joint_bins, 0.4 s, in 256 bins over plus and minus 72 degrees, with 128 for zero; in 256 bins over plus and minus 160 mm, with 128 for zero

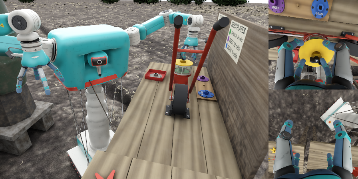R joints 91 99 -59 129 119 -98 -35, 319 -347 1017, 1 0 -100, 0 100 0, 126, tips 0 -73 123, 72 0 123, 0 72 123, -72 0 123. L joints 87 110 -77 111 -70 90 19, 357 498 968, 0 -1 -100, 100 -3 0, 70, tips 0 41 123, 41 0 123, 0 -42 123, -37 0 123. Torso joints 340. Base. Camera 965 -440 1302, -68 56 -47, 63 78 1

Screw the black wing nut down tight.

128 128 128 128 128 128 128 255 128 128 128 128 128 128 128 128 128 128 128 128 138 141 116 136 127 127 140 142 128 128 128 128 128 128 128 128 128 126 128 128 129 128 128 128
